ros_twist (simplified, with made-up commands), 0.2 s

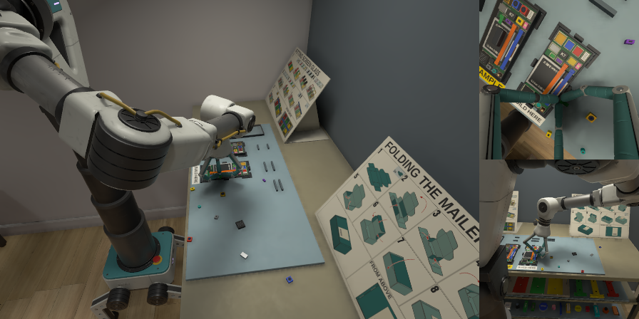R 416 -72 13, -5 19 -98, 12 -97 -20, 7, tips 0 -8 166, 10 5 168, -10 5 168. Base. Camera 432 -774 633, 6 79 -61, 99 -11 -4

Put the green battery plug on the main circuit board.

twist: {linear: {x: 0.056, y: 0.052, z: 0.000}, angular: {x: -0.16, y: 0.00, z: -1.38}}
gripper: {position: 0.003}
thumb: {thumb_x: 0.000, thumb_y: 0.000, thumb_z: 0.000}
index: {index_x: 0.000, index_y: 0.000, index_z: 0.000}
middle: {middle_x: 0.000, middle_y: 0.000, middle_z: 0.000}
cmd_vel: {linear: {x: 0.000, y: 0.000}, angular: {z: 0.00}}
